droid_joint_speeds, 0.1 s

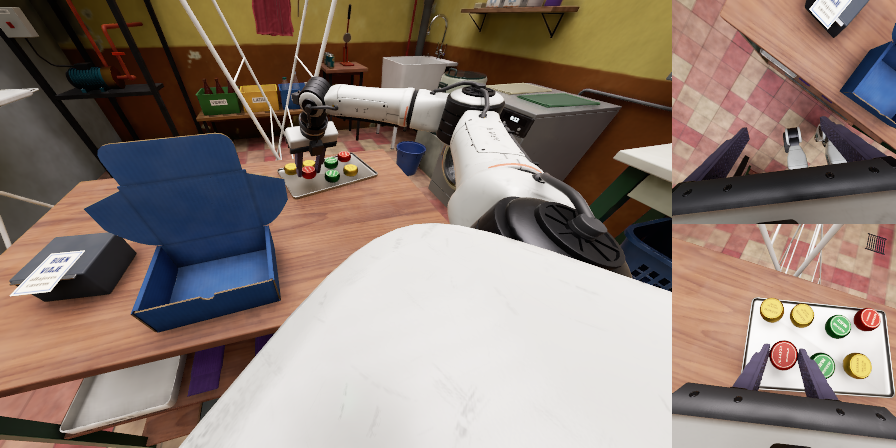R joints 104 76 -104 87 -105 72 -132, 535 -561 851, 36 -24 -90, -56 -83 0, 51. L joints 115 35 -88 94 -68 104 -118, 441 155 1001, 0 0 -100, 0 -100 0, 128. Torso joints 240. Base. Head -57 43. Camera 115 -70 1214, 40 -61 -68, -84 -54 0

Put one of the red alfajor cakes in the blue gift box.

[0.29, 0.23, 0.24, 0.69, 0.00, 0.54, 0.34, 0.61, 0.00, -0.01, 0.00, 0.00, 0.00, 0.00, 0.01, 0.00, 0.000, 0.000, 0.000, 0.00, 0.00, 0.00]
